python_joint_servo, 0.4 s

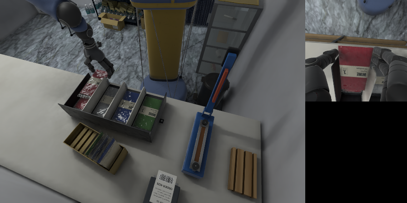R joints 96 63 -126 134 -65 -21 80, 470 -354 82, 2 -1 -100, 23 97 -1, 95, tips 0 -62 177, 15 56 178, -15 56 178. Torso joints 828. Base. Camera 1087 40 756, -53 -9 -84, -9 100 -5
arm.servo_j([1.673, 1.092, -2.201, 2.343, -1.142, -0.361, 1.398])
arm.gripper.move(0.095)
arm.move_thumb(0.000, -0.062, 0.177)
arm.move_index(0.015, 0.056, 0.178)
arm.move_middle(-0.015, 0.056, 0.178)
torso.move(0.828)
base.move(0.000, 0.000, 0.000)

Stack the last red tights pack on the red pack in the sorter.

arm.servo_j([1.615, 1.090, -2.186, 2.313, -1.115, -0.395, 1.367])
arm.gripper.move(0.080)
arm.move_thumb(0.000, -0.050, 0.177)
arm.move_index(0.015, 0.047, 0.178)
arm.move_middle(-0.015, 0.048, 0.178)
torso.move(0.831)
